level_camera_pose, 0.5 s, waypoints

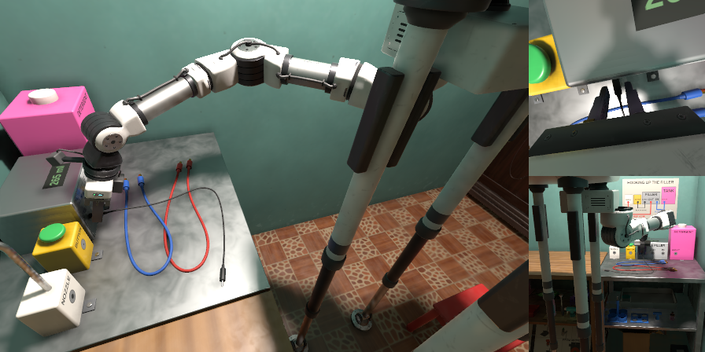R -384 491 423, -34 93 -12, -33 0 94, 28. Base. Camera 550, 2 65 76, 100 -4 0
R404623356466593488467500594028 B500500500

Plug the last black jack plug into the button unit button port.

R422614351470593477440500580025
